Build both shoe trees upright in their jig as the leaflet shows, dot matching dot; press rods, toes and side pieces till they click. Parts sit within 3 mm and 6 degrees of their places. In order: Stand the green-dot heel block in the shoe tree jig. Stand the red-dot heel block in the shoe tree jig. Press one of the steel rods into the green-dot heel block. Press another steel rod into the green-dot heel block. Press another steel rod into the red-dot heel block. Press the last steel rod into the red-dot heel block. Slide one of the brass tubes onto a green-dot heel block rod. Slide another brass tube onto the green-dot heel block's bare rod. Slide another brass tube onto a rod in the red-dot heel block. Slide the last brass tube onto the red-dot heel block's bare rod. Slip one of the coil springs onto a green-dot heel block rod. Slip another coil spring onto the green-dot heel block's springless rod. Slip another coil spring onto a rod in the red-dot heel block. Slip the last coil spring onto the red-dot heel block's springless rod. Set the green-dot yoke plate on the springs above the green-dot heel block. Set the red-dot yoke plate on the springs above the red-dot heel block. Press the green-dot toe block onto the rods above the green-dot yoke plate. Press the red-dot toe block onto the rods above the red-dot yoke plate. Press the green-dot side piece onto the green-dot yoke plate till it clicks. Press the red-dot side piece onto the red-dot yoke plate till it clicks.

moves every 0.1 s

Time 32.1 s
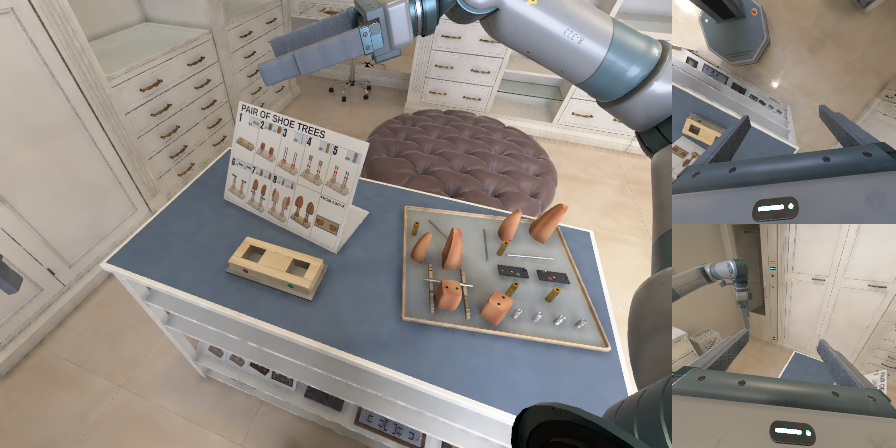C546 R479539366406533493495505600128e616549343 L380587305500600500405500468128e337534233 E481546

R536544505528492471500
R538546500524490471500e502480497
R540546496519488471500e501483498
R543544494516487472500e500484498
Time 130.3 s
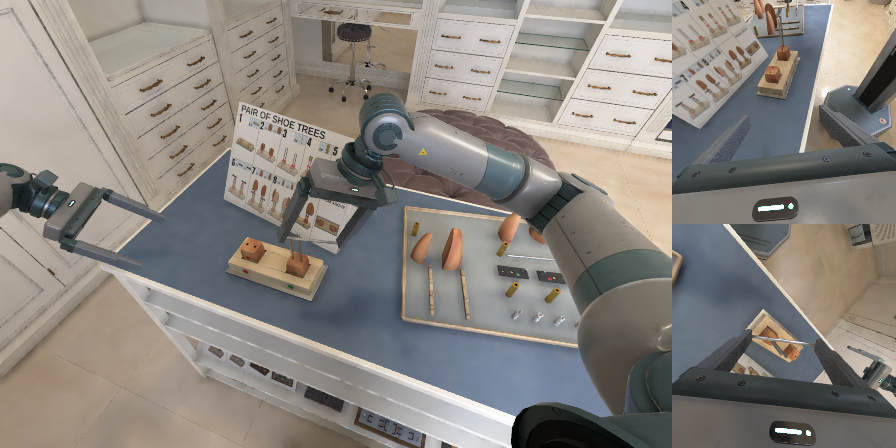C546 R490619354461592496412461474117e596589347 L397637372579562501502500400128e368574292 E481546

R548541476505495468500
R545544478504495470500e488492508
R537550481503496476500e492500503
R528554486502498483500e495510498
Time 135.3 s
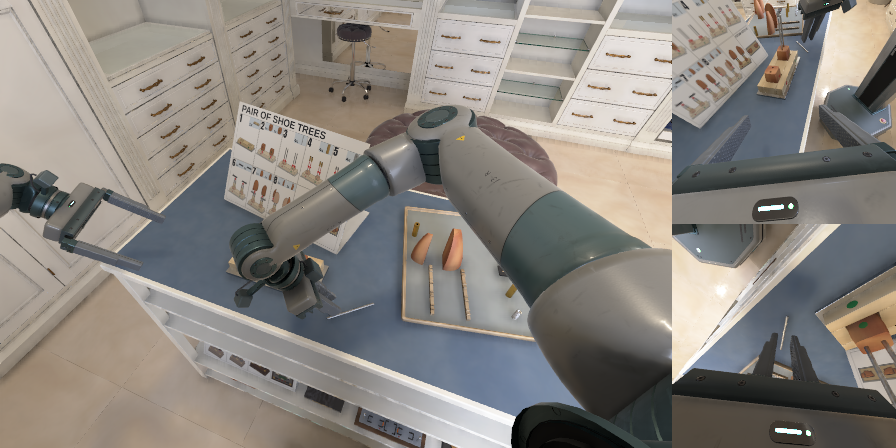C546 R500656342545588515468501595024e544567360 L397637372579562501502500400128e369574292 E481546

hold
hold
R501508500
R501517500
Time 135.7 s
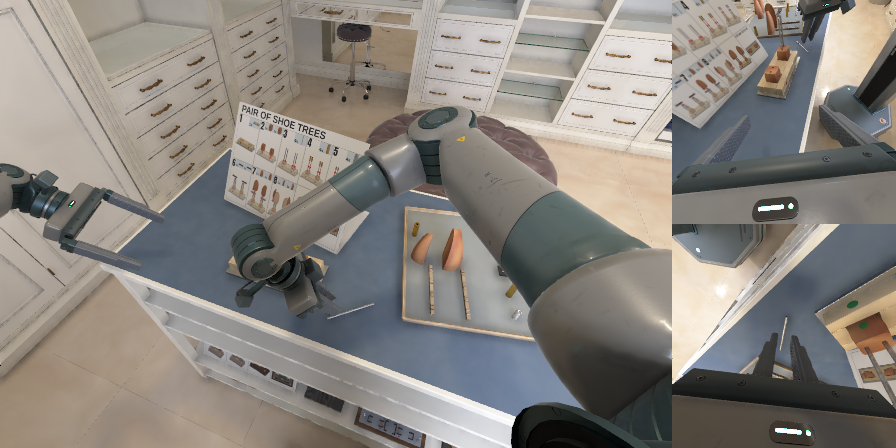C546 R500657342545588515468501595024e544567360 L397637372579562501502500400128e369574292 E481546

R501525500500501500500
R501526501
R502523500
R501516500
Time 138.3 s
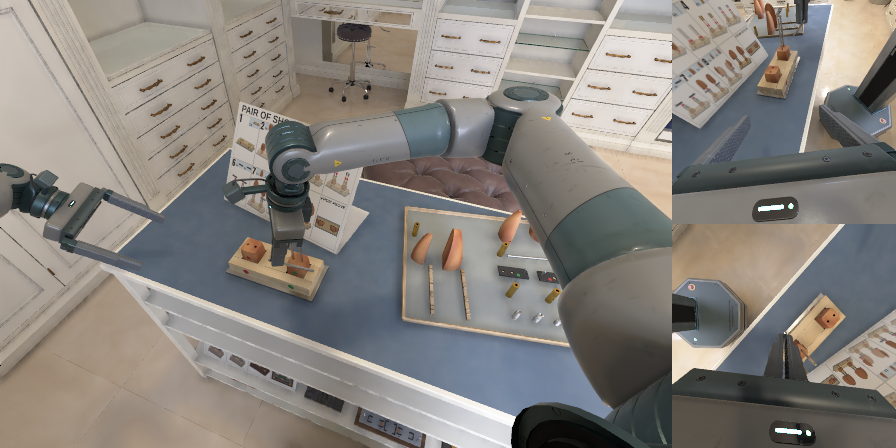C546 R470630352479598503477492597005e571560361 L397637372579562501502500400128e369574292 E481546

R459471537492503535500
R463470541492502535500
R468471545492502534500
R472476546491502534500
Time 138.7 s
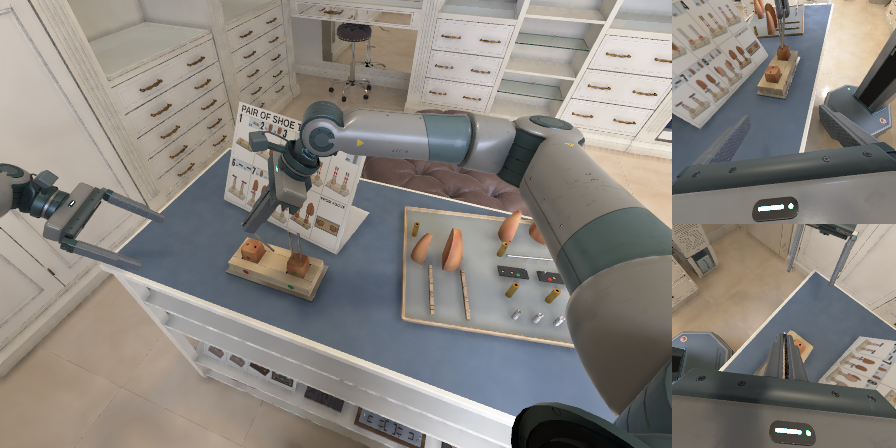C546 R454618368437577494484494598005e580571357 L397637372579562501502500400128e369574292 E481546

R476484543491502533500
R484503531493503527500
R492520517495503519500
R497526505497502511500
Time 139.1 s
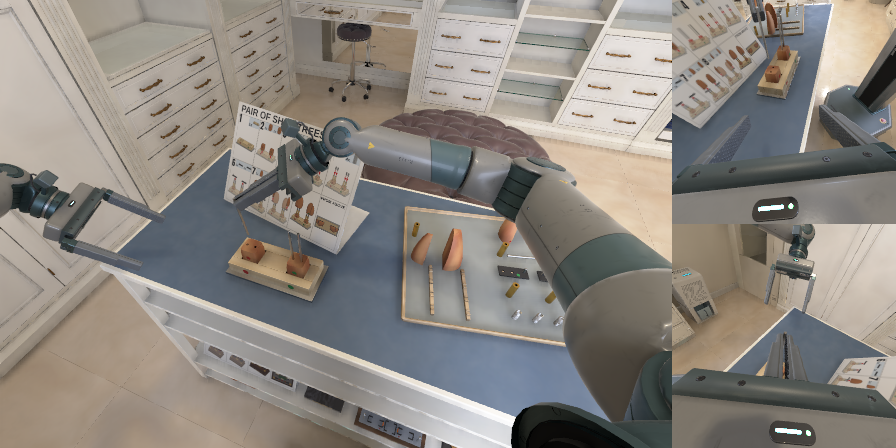C546 R447616380415551489487499599005e583587352 L397637372579562501502500400128e369574291 E481546

R499522500
R500513498
R500507498
hold
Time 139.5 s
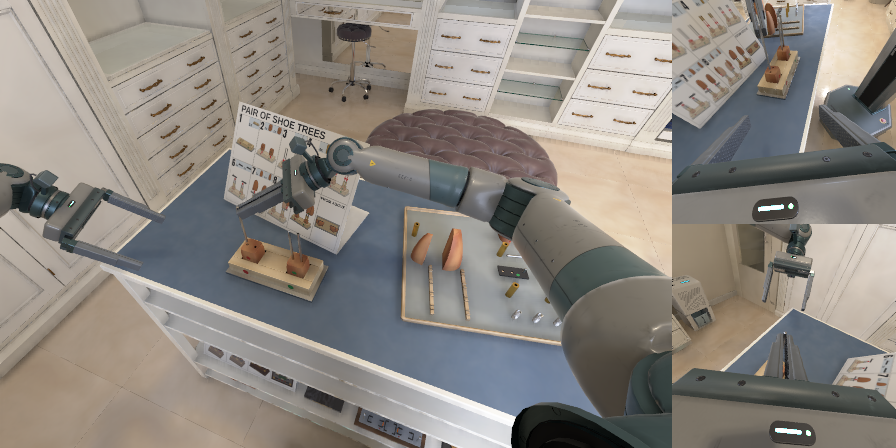C546 R447623381412547489488499599005e583593350 L397637372579562501502500400128e369574292 E481546

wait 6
R500498498
hold
hold
R500499499
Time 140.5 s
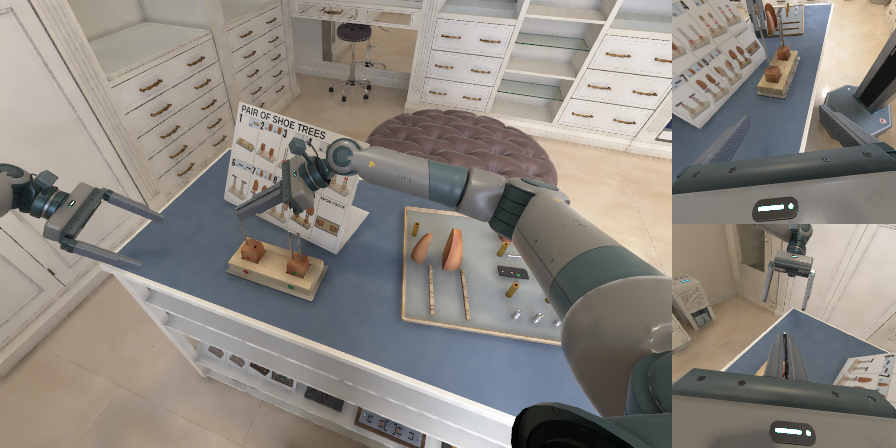C546 R447623380412547489488499599005e583593350 L397637372579562501502500400128e369574292 E481546

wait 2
R501500499
R500502500
R500504500
R500505500
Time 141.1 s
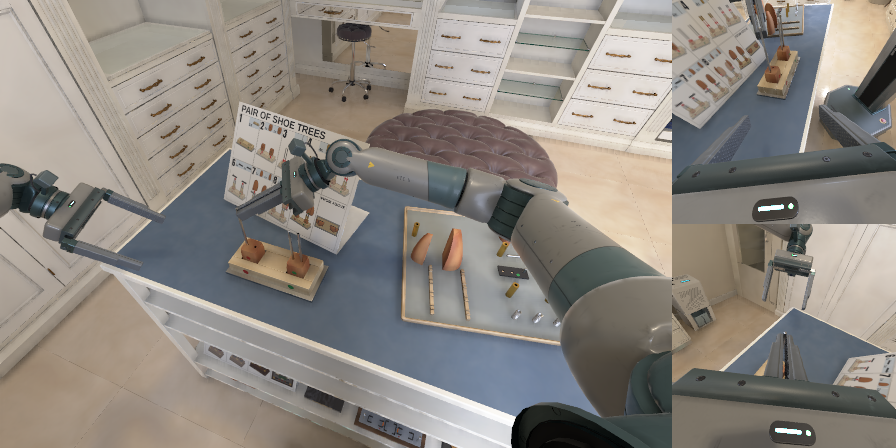C546 R447624381412547489488500599005e582593350 L397637372579562501502500400128e369574292 E481546

R500505499
R501505499500500499500
R501505499
R501506499
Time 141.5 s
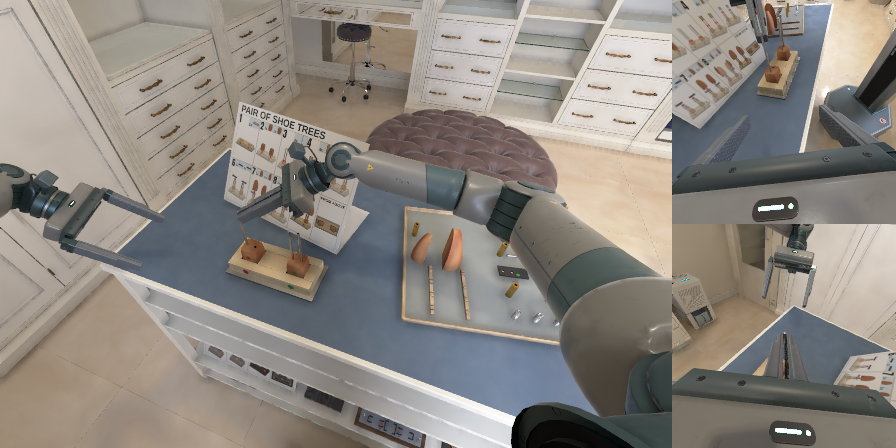C546 R447626381413548489488500599005e582594349 L397637372579562501502500400128e369574292 E481546

R500506499
R500506499
R501505499
R501505499
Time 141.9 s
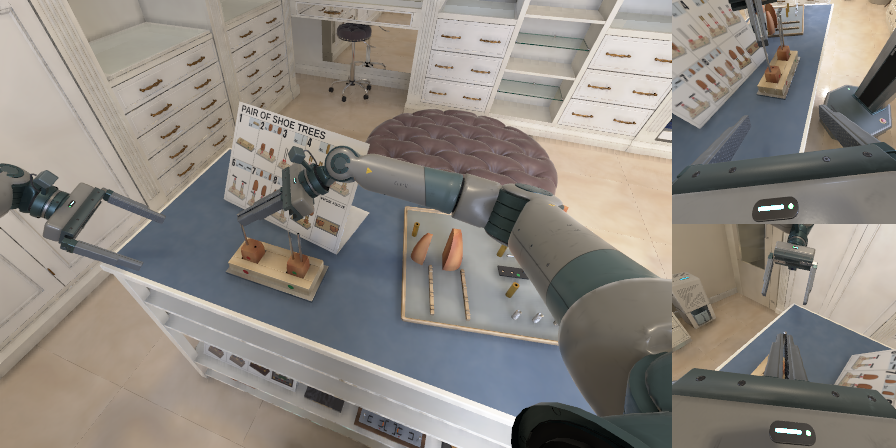C546 R446629381413548489488500599005e581596349 L397637372579562501502500400128e369574292 E481546

R501505499
R500505499
R501505499
R501508499
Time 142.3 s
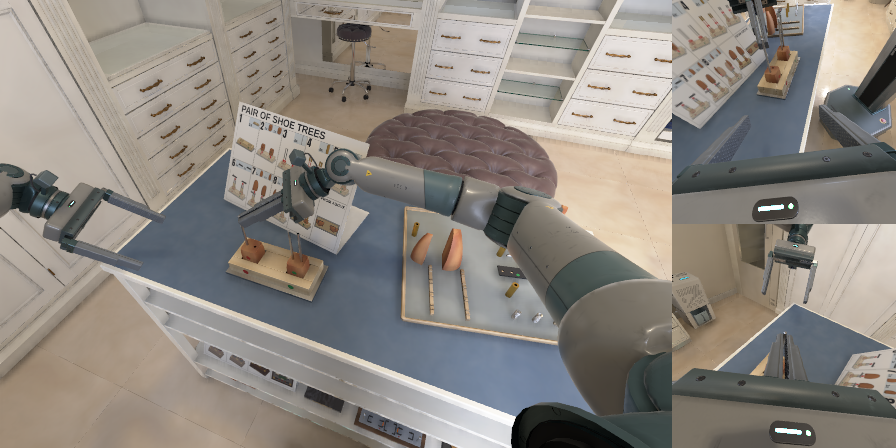C546 R446630381413547489488500599005e581597349 L396637372579562501502500400128e368574292 E481546

R501510499
R500512499
R500513499
R501500499500500499500
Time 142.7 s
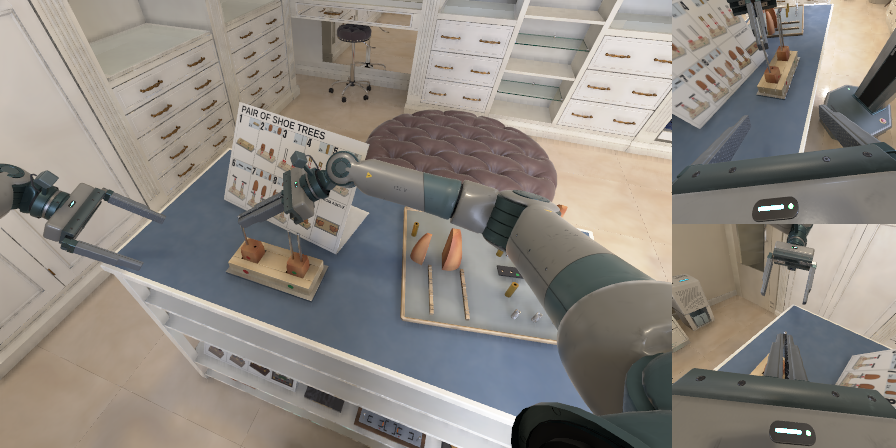C546 R446630382412546489488499599005e581598349 L396637372579562501502500400128e369575293 E481546

hold
hold
hold
hold
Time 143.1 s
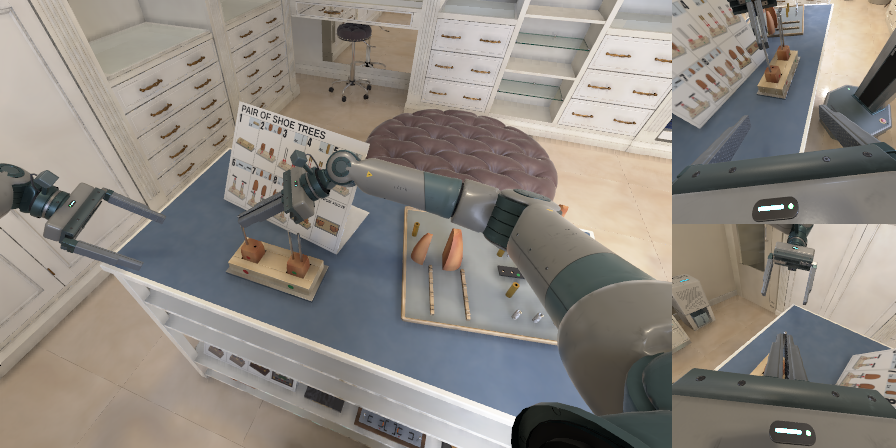C546 R446630381412546489488500599005e581598348 L397637372579562501502500400128e369574292 E481546

hold
R501500498500500498516
hold
R501500499
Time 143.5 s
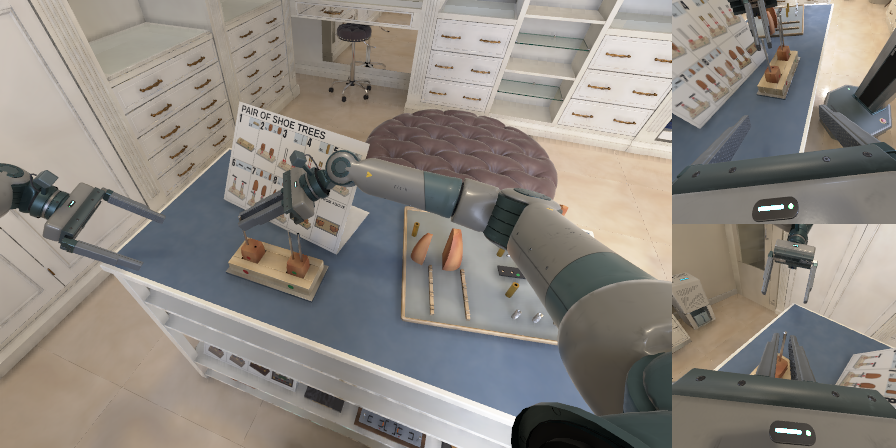C546 R446630381413547489488500599021e581597348 L397637372579562501502500400128e369574292 E481546

hold
R502496499
R505489499500500499500
R512482499500500497500
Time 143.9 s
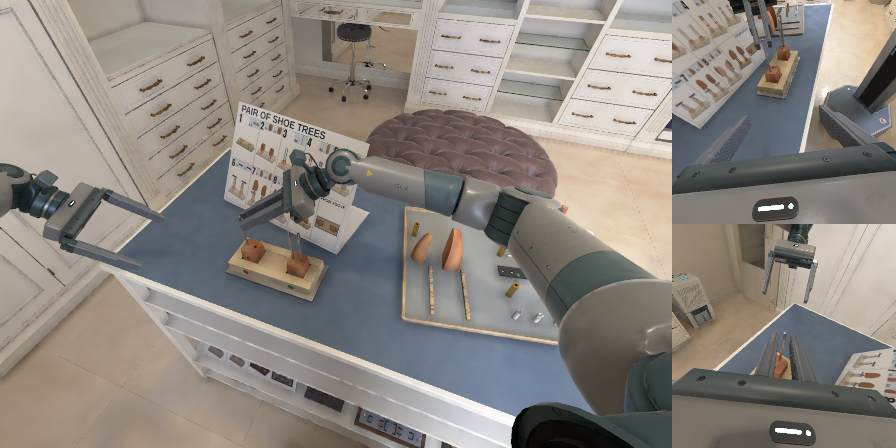C546 R447629381413548489488500599021e582596349 L397637372579562501502500400128e369574292 E481546

R530481499500500493500
R548486499499501489500
R561495500499501486500
R567502500499501484500
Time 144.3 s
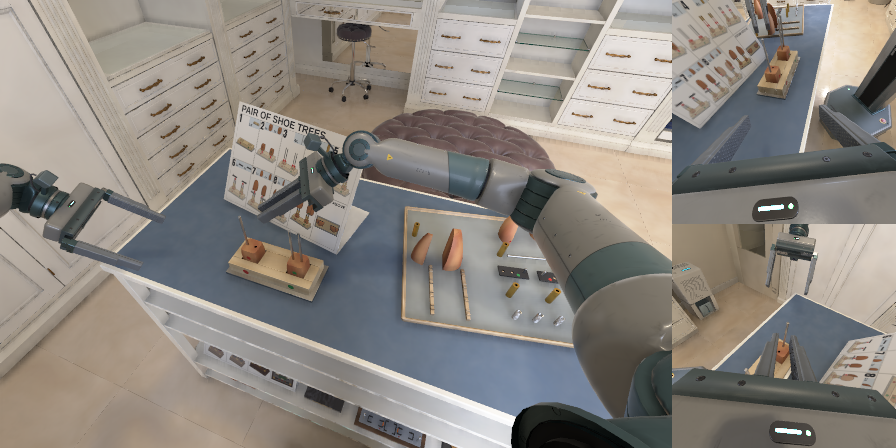C546 R461624381419558490489502599021e592587349 L397637372579562501502500400128e369574291 E481546

R568506499499500483500
R569507499498500483500
R569507499498501483500
R569507500499501483504e530476490
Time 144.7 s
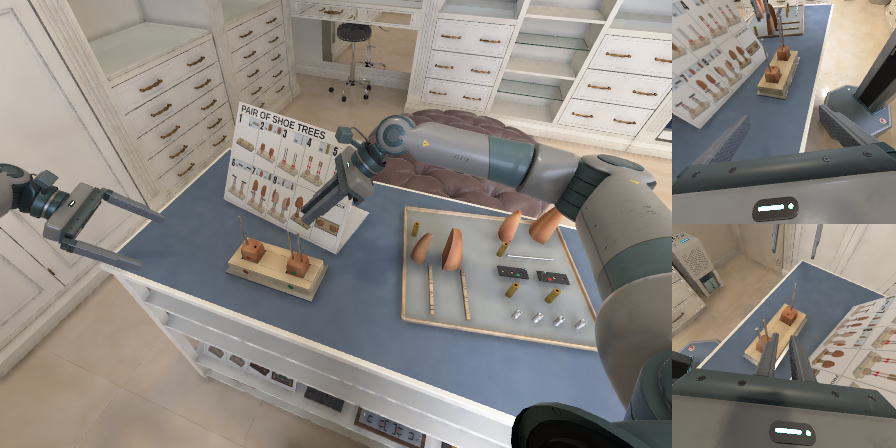C546 R486627381432573490491506599021e606578345 L397637372579562501502500400128e369574292 E481546

R569507500499501483500
R569507500499501483500
R570507499499501483500
R570506500499502483500
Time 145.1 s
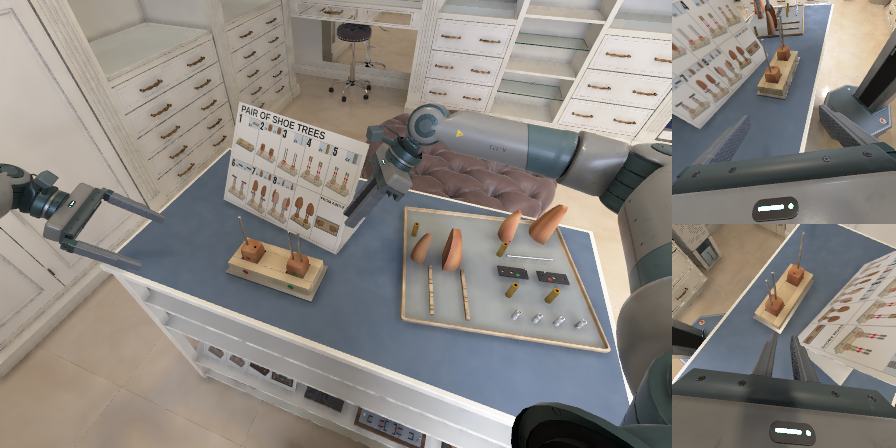C546 R511630381448585490494508600025e617571340 L396637372579562501502500400128e368574292 E481546

R569506500499502483500
R569506500500502483500
R569505499500501483500
R570505499500501482500e516487488
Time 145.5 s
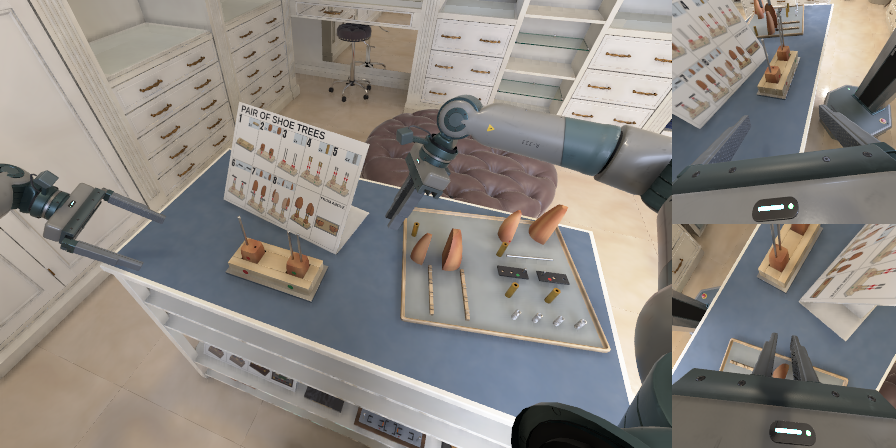C546 R536632381466594491499509600025e626566334 L396637372579562501502500400128e368574292 E481546

R570505500500502482500e515488488
R570505500500502483500e514490488
R569505500501502483500e515490487
R569504500501502483500e514491487
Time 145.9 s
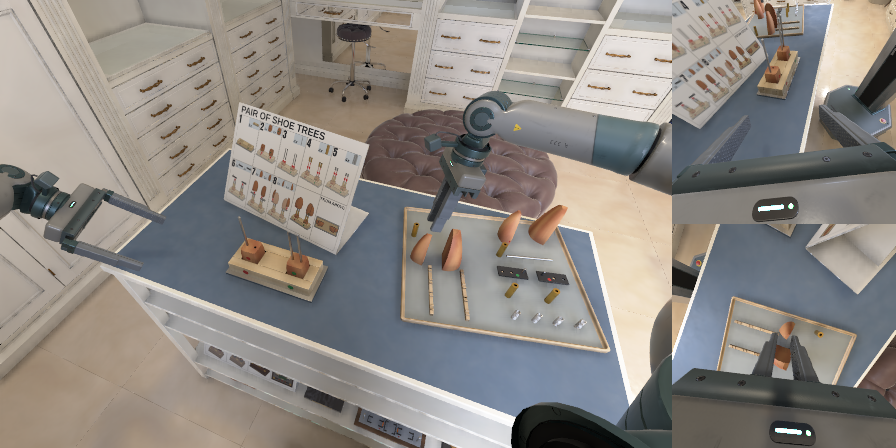C546 R561634381486599491503509600025e632561328 L396637372579562501502500400128e369575292 E481546

R569503500501502483500e513493487
R569502500501503483500e512495487
R569503500501503483500
R569503500502502483500
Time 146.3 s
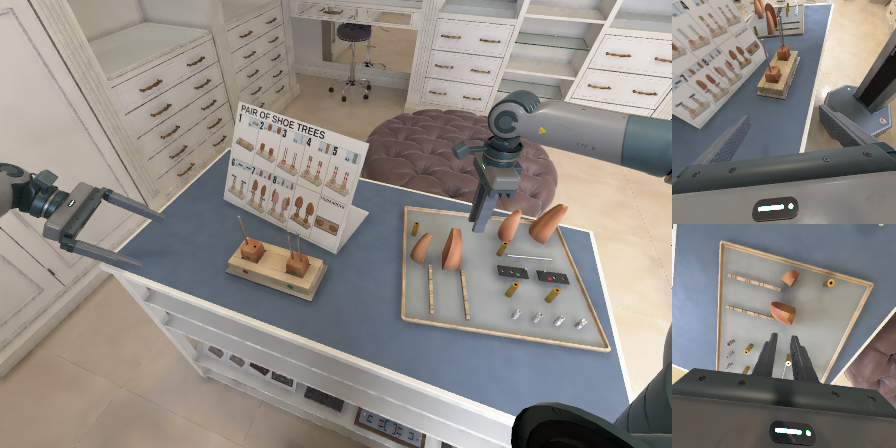C546 R586635382506600493508507599025e638558322 L396637372579562501502500400128e368574292 E481546

R570503500502502483500
R569504500502502483500
R566510499502502483500
R560518499502502485500
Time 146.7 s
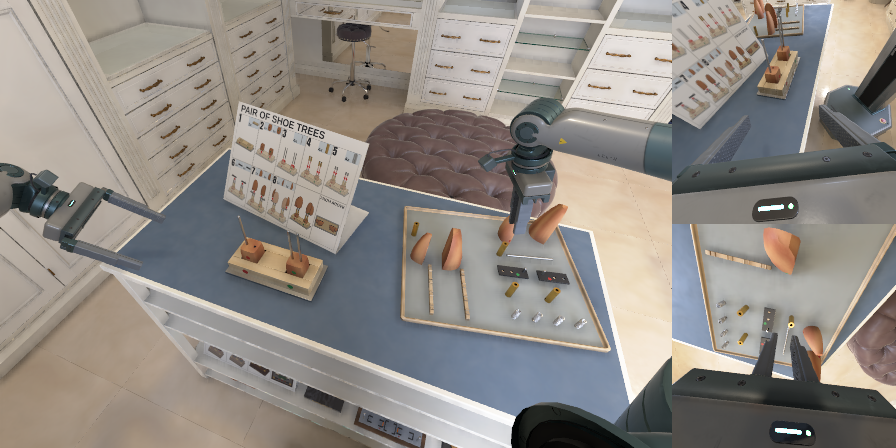C546 R611638382526596494512503599025e642558317 L396637372579562501502500400128e368574292 E481546

R541531499501501489500
R522540499501501494500
R507536500
R502526500
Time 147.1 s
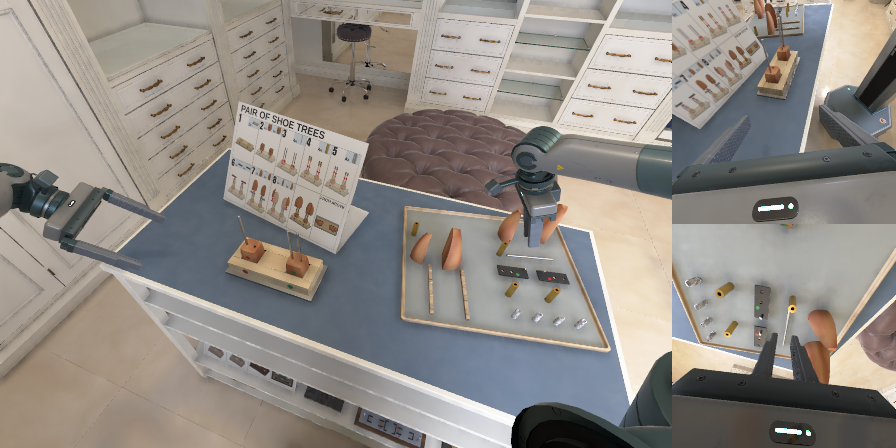C546 R623650382535593494514501599025e642561316 L396637372579562501502500400128e368574292 E481546

R499513499
R499505498
hold
hold
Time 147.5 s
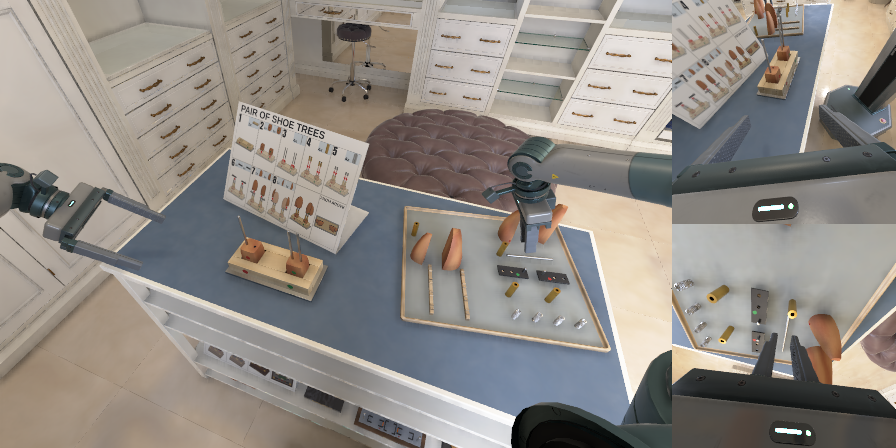C546 R622654382535593495513500599025e641563317 L396637372579562501502500400128e368574292 E481546

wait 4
R499498499
hold
hold
R499507500
R500516501
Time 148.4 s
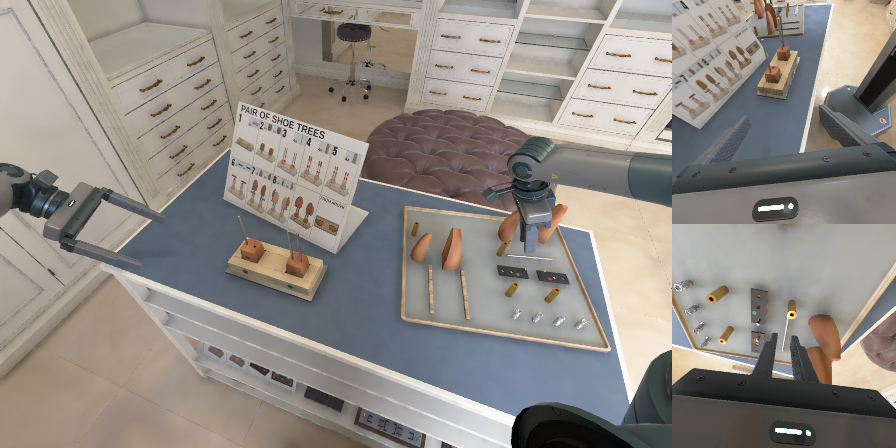C546 R622655382535594495513500599025e641563317 L396637372579562501502500400128e368574292 E481546

R500524501
R500526501
R500522500
R500515499
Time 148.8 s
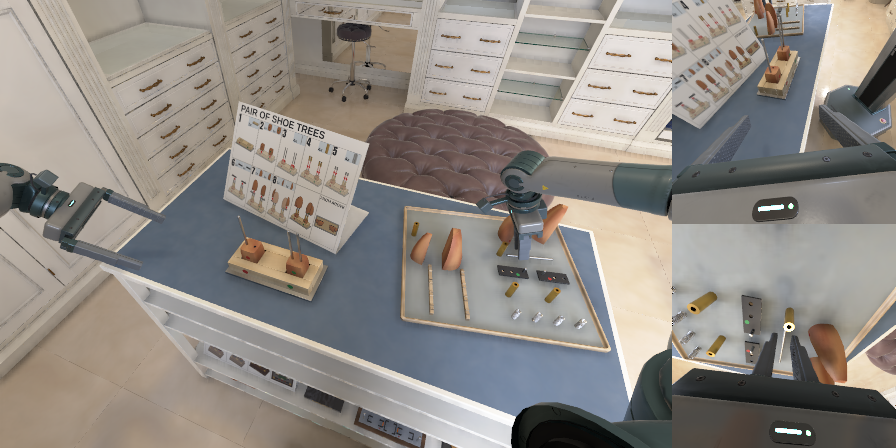C546 R623664383535593495513501599025e639566319 L396637372579562501502500400128e368574292 E481546

R500507499e495501506
R499502499
hold
hold
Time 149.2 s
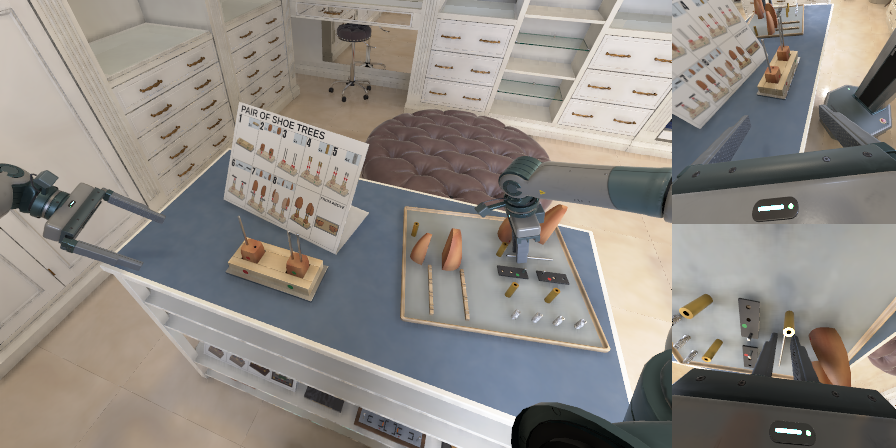C546 R623666383535593495513500599025e639566320 L396637372579562501502500400128e368574292 E481546

hold
R499499499500500500475
hold
hold
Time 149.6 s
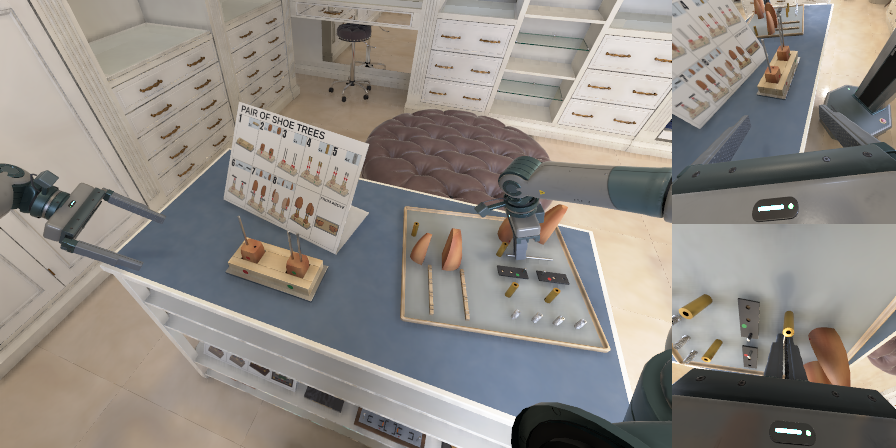C546 R623666383535593495513500599005e639566320 L396637372579562501502500400128e368574292 E481546

hold
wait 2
R499489498500500502500
R499477498500499503500
R499460499500499504500
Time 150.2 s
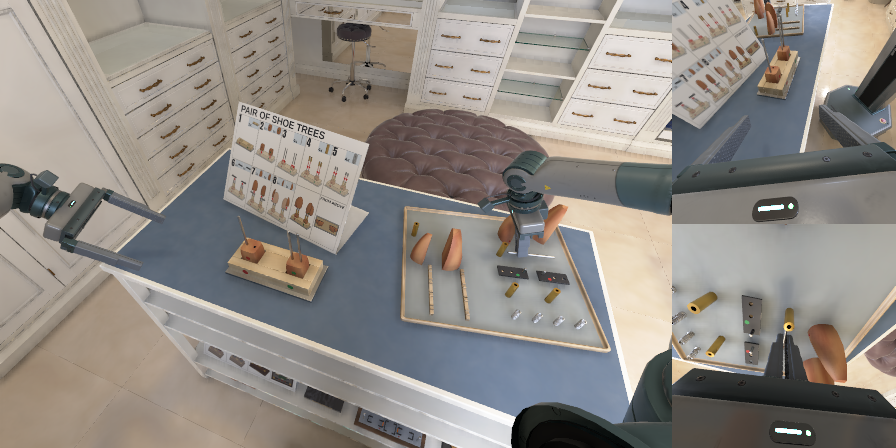C546 R622661383533594495513500599005e640565319 L396637372579562501502500400128e368574292 E481546

R498448498499499505500
R493441497498500507500
R486439496498500509500
R472446494498499511500
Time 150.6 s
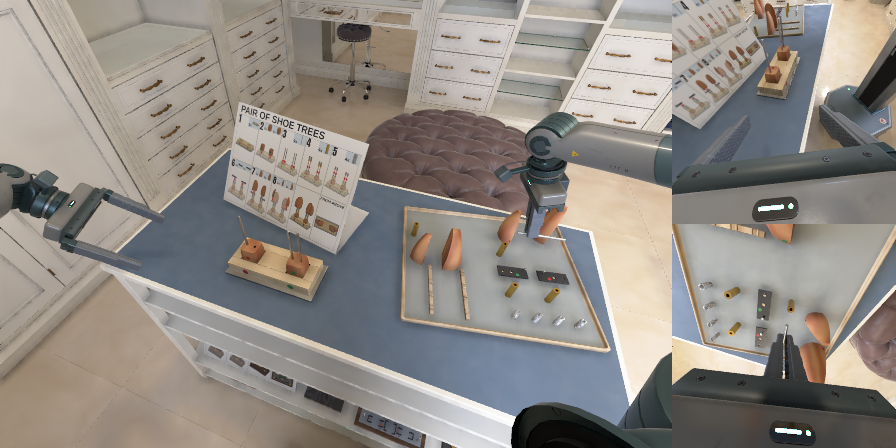C546 R619641383524597495512503599005e644559314 L396637372579562501502500400128e368574292 E481546

R458455491498498513500
R445469488498498514500
R438480487498498515500
R434489486498498516500
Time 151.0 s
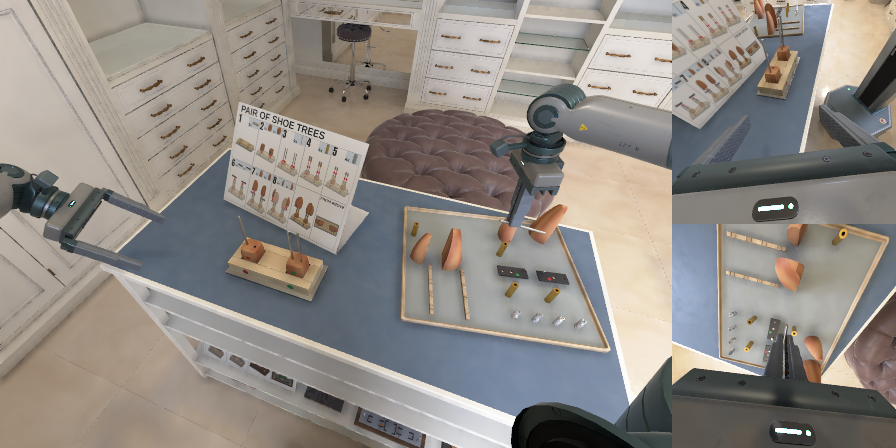C546 R600631379507600493508506599005e644556314 L396637372579562501502500400128e368574292 E481546

R432492486498498516500e492500512
R431494487498498516500
R431493488499498516500
R430493489499498517500
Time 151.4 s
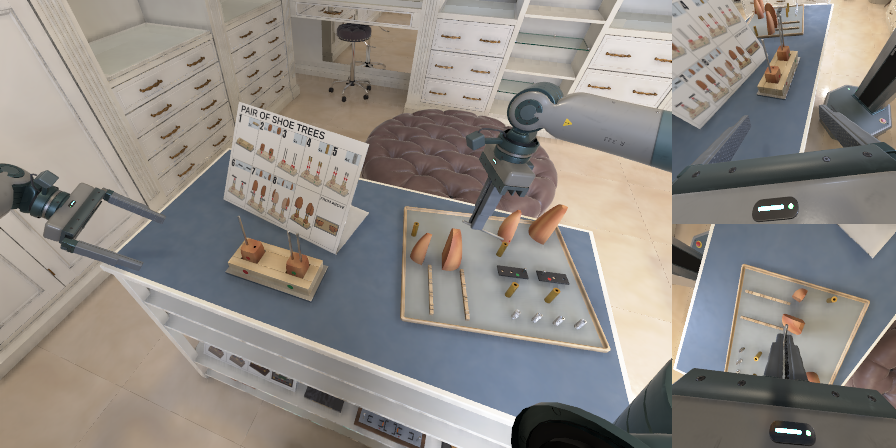C546 R576628375488599491504509599005e642557317 L396637372579562501502500400128e368574292 E481546

R430493490499499517500
R430493491499499516500
R430493492499498516500
R431493493499498516500e482508520
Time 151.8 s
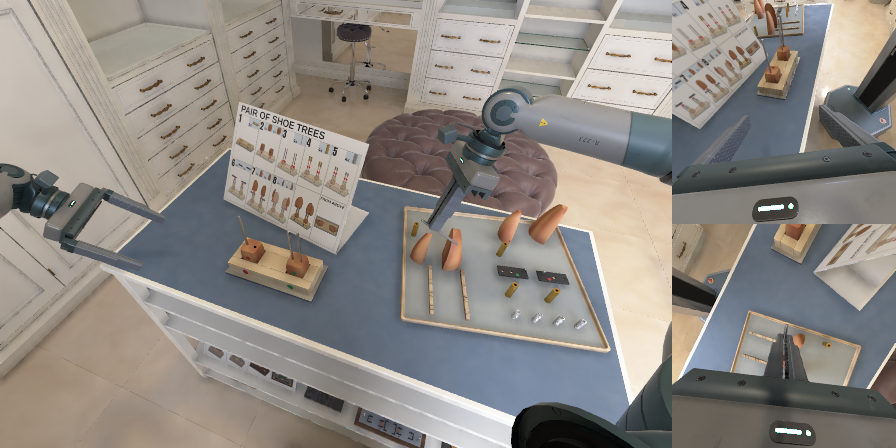C546 R551626373470595490500511599005e637559323 L396637372579562501502500400128e368574292 E481546

R431492494500498517500e481507520
R431491495500499517500
R431491497500499516500
R431491498500499516500
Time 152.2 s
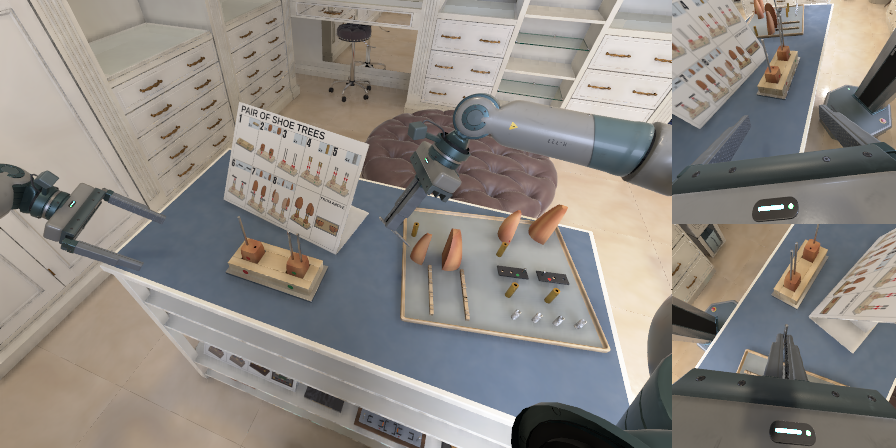C546 R526623372452587489496511599005e630563330 L396637372579562501502500400128e368575292 E481546

R431492500501499516500
R432492500501499517500
R432491501501499517500e470517521
R432490502501499516500e468517521
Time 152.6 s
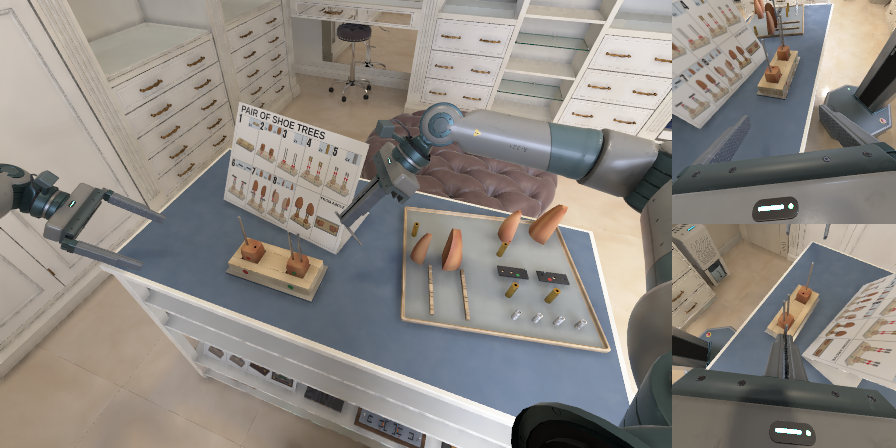C546 R502620372436576488492509599005e621568338 L396637372579562501502500400128e369574292 E481546

R432490504501499516500e465519521
R433490505501500516500e463522519
R433491506501500516500e461523518
R434491507501500516500
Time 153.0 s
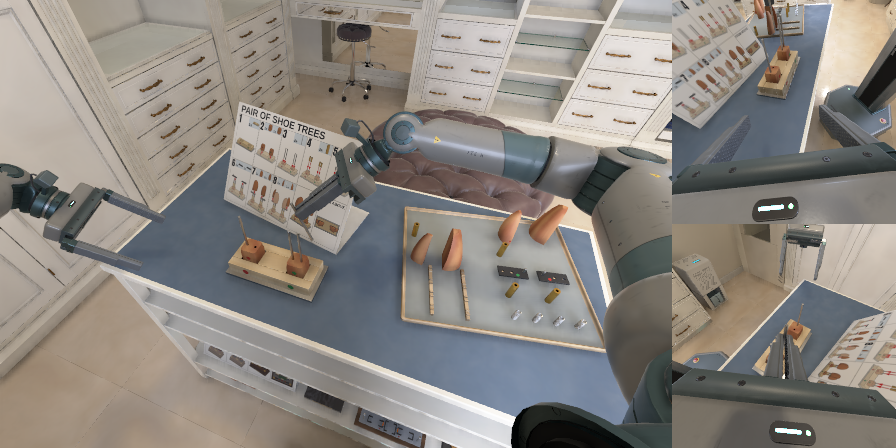C546 R477617375423562488489506599005e608575345 L396637372579562501502500400128e369574292 E481546

R434492507502500516500
R434496507502500518500
R438502507502500519500
R456515505501500517500
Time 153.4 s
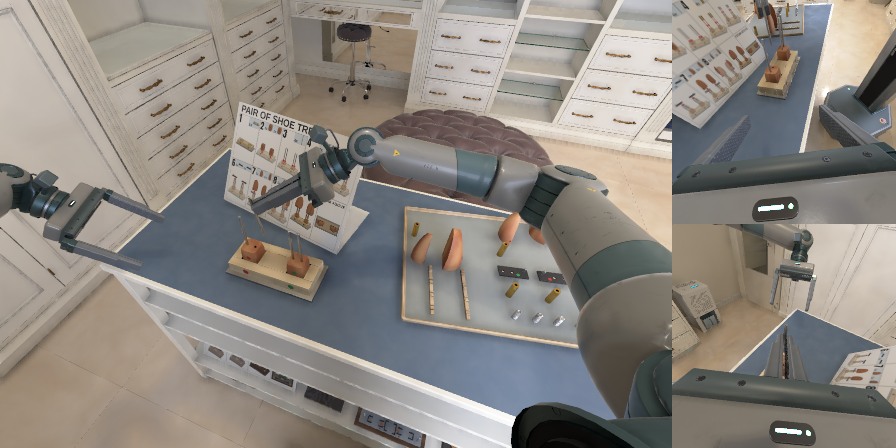C546 R457616377413547487487503599005e593586349 L397637372579562501502500400128e369574292 E481546

R477525503501501514500
R493527501501501509500
R499522499
R500512499
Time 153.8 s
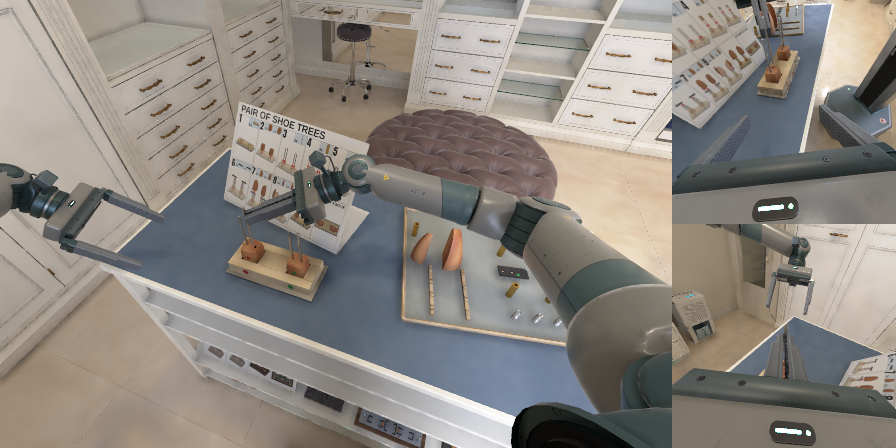C546 R451625378407535488488500599005e588599345 L396637372579562501502500400128e368574291 E481546

R500506499
hold
hold
hold
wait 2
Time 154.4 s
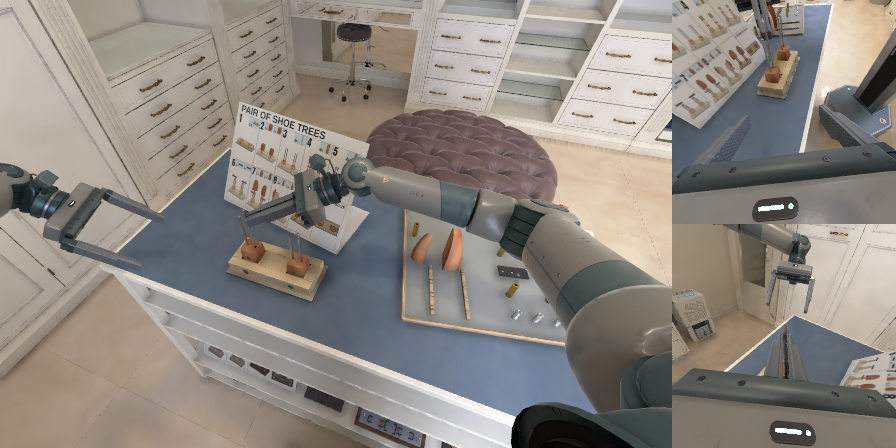C546 R451626378407535488488500599005e588600344 L397637372579562501502500400128e369574292 E481546

hold
R502499499
hold
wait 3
R501501499
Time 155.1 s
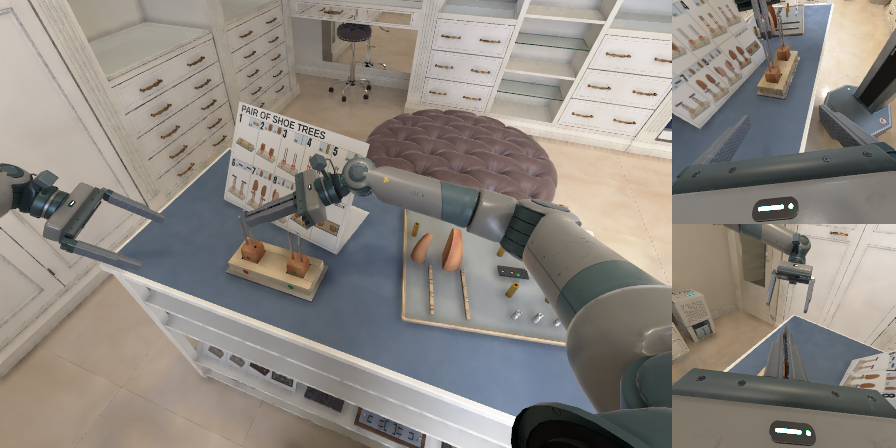C546 R451626378407535488488500599005e588600344 L397637372579562501502500400128e369574292 E481546

R501503500
R502504500
R501505500
R501505499
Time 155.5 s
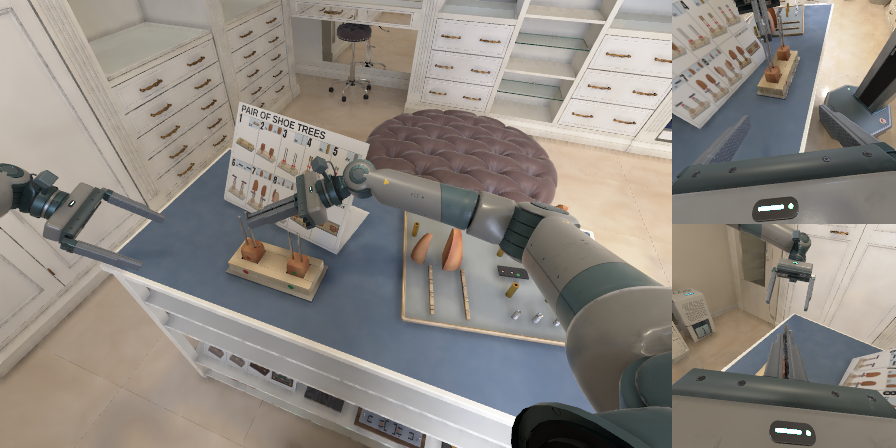C546 R452628378407535488488500599005e588601344 L397637372579562501502500400128e369574292 E481546

R500505499
R500505499
R500506499
R501505499
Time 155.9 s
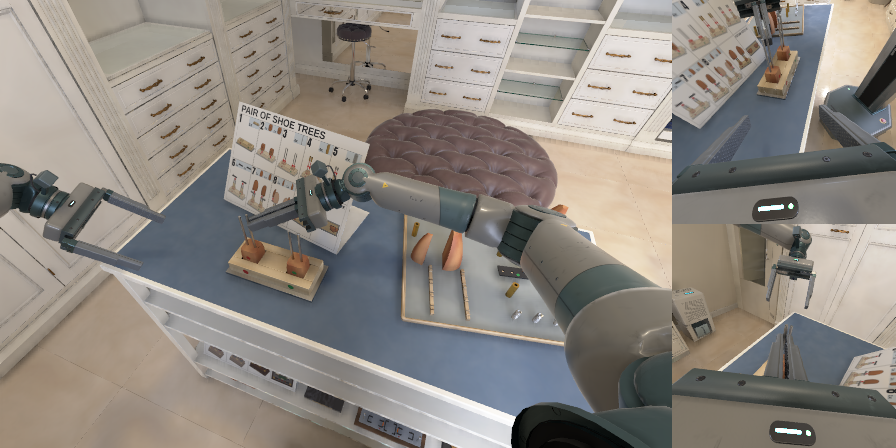C546 R451631379407535488488500599005e588603343 L397637372579562501502500400128e369574292 E481546

R501505499
R501505499
R500506499
R500506499
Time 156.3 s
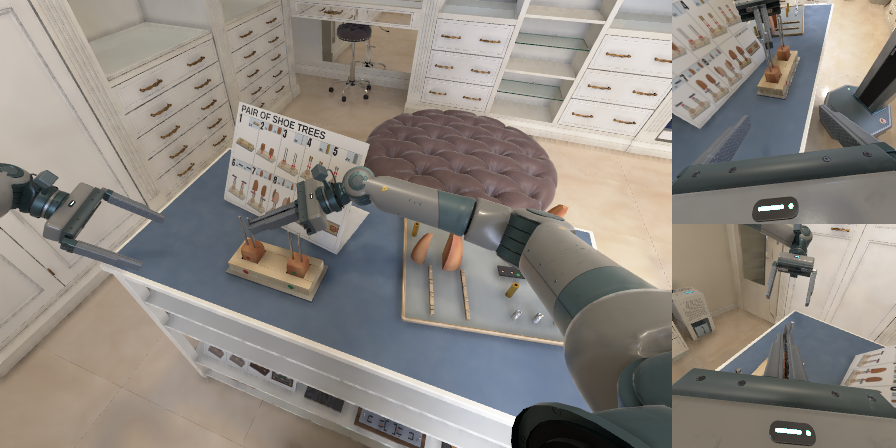C546 R451633379407535488488500599005e587604343 L397637372579562501502500400128e369574292 E481546

R500505499
R501505499
R501507499
R501509499
